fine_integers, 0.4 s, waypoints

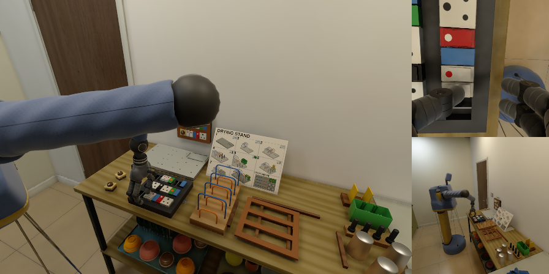R 523 -249 71, -7 -2 -100, -95 -29 7, 46, tips 0 -32 174, 15 37 178, -15 37 178. Base. Camera 168 -915 738, 69 57 -45, 65 -76 2
52281,-24881,7087,24810,-18315,-724,4600,0,-3191,17398,1517,3663,17834,-1517,3655,17801,0,0,0

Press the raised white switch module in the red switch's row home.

51805,-22081,10366,24913,-17893,-948,7743,0,-5365,17794,1517,4463,17834,-1517,4555,17801,13,6,9
